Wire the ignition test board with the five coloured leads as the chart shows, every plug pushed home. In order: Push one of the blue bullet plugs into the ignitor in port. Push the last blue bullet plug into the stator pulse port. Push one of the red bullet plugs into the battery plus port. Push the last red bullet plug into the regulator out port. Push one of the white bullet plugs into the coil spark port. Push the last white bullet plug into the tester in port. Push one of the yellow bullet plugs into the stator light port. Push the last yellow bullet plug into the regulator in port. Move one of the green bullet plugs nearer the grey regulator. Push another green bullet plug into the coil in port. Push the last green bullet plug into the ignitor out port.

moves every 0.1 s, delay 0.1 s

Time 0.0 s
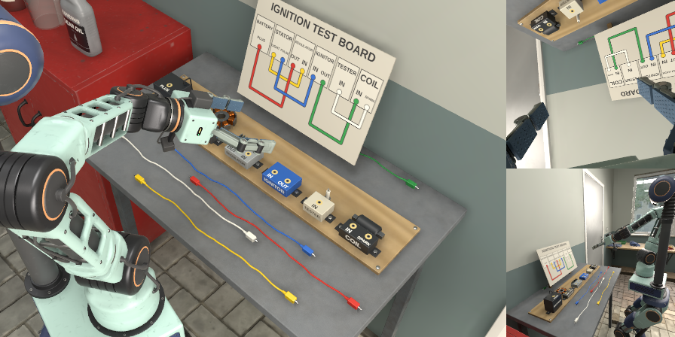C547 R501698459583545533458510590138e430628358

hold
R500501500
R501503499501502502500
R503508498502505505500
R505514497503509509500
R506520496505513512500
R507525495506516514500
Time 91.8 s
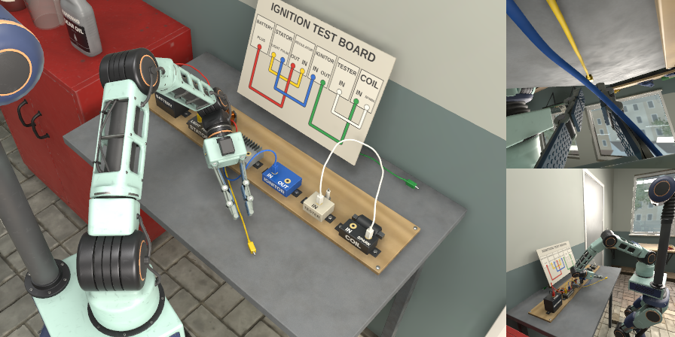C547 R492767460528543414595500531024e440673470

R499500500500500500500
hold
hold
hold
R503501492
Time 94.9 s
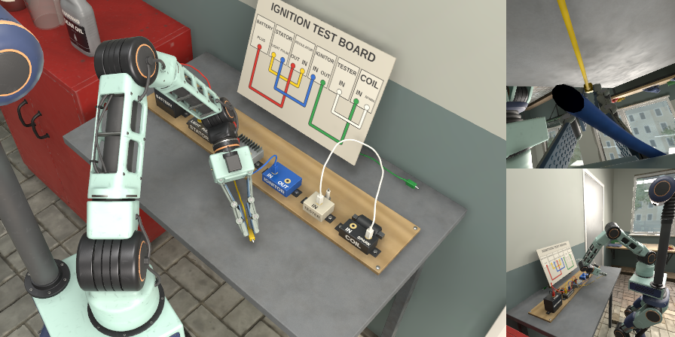C547 R496763447525557422596493526012e442655458

R495483519516509497500e498477479
R495486521516509497500
R494490523516508497500
R494492524516508498500
R493493524516508498500
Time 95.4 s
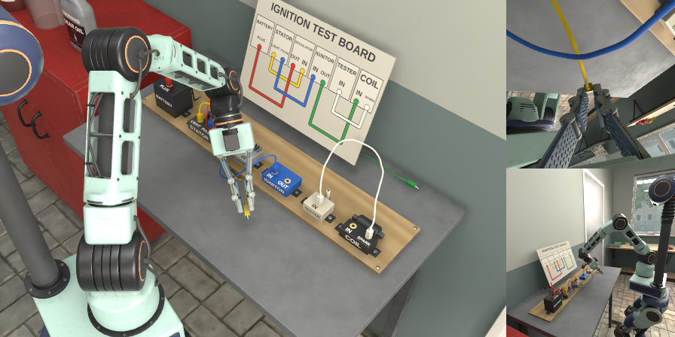C547 R494756457518575437598483507012e441646449

R493493525516508497500
R493494525517508497500
R493494524517508498500
R493494524517508498500
R493495524516508497500
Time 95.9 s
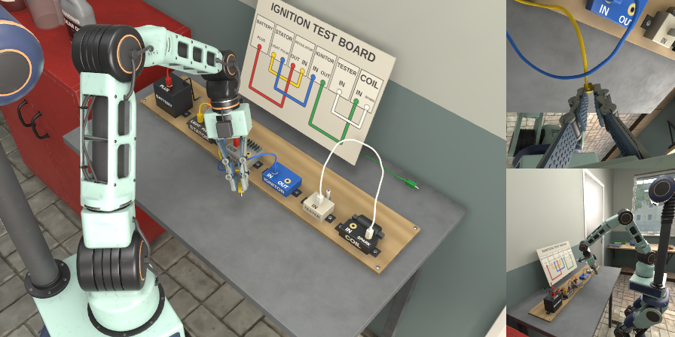C547 R490752472514591462596479484012e440637438

R493495525516508497500
R493495525517508497500
R494495524517508498500
R496497523517508498500
R498499524517508497500
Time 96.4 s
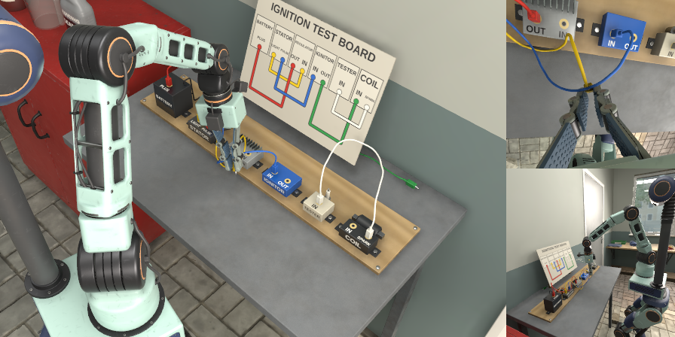C547 R487750484516598486592480466012e439633431

R500501523516508497500
R503503522516508497500
R505505521517508497500
R507507520517508497500
R510508520517508498500
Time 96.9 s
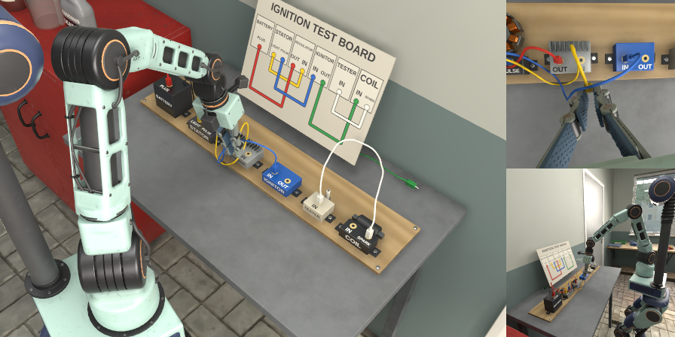C547 R488752497522596516583490445012e437631426

R511509517515507498500
R511508514513506498500
R506505508508503498500
hold
hold
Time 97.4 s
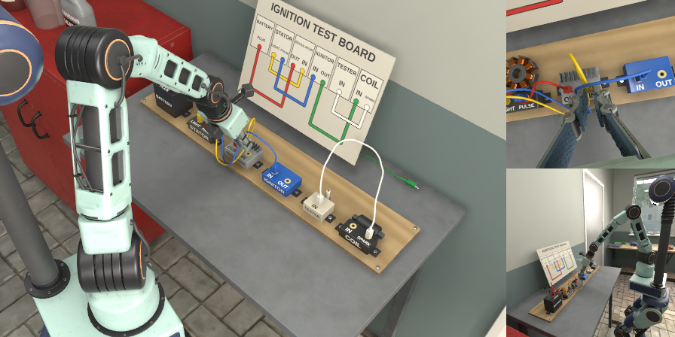C547 R493756504528590534577500436012e438631428

R500500500
R501501500
R504506500
R507511501
R506512501
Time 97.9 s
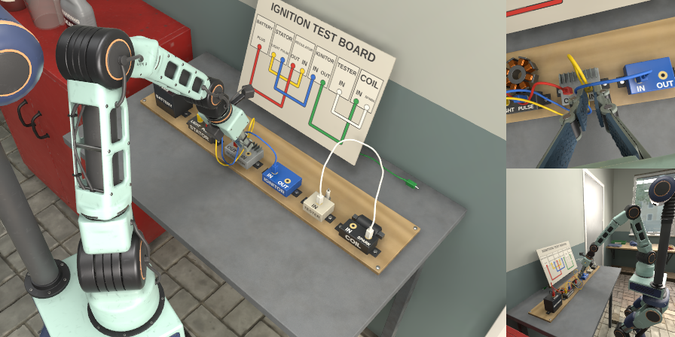C547 R493756504528590534577500436012e439632429

R502511501501500500500
R497507502
R496503504
R494500505
R494500505
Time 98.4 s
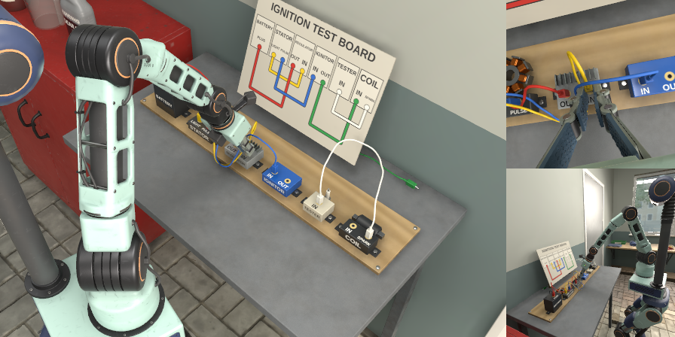C547 R493761506528590534577500436012e440634432

R494500505
R495500505
hold
hold
R503499497
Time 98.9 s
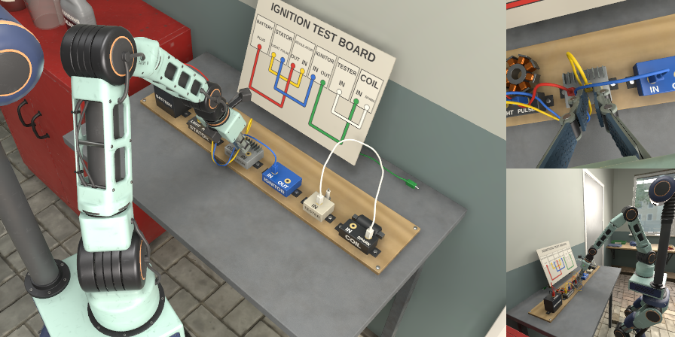C547 R491761508528590534577500436012e439634433

R505498494
R505500493
R504502495
R503502498
R501503500
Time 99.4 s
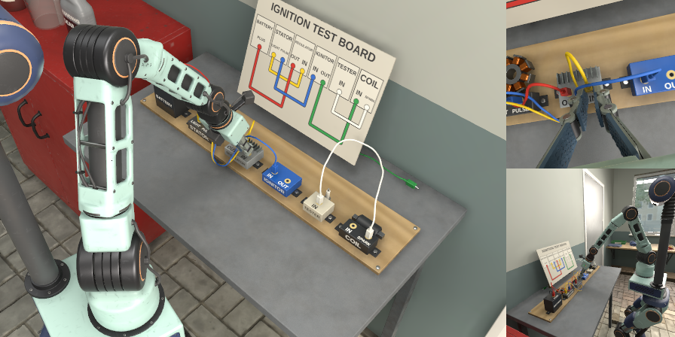C547 R493761505528590534577500436012e441634432

R500505500
R500507499
R500509499
R500512499
R500514499
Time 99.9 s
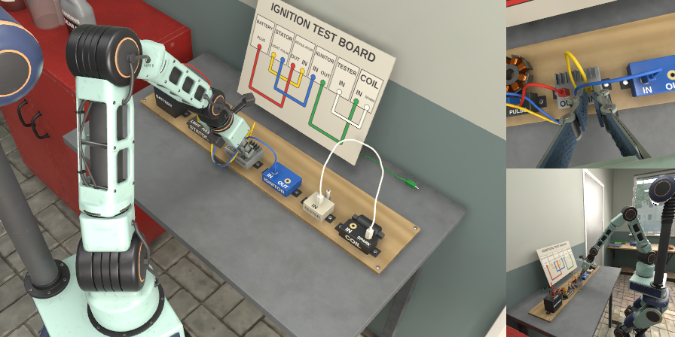C547 R493763505528589536577501436012e441634433

R500515500
R500512499
R500511499
R500507499
R500503500
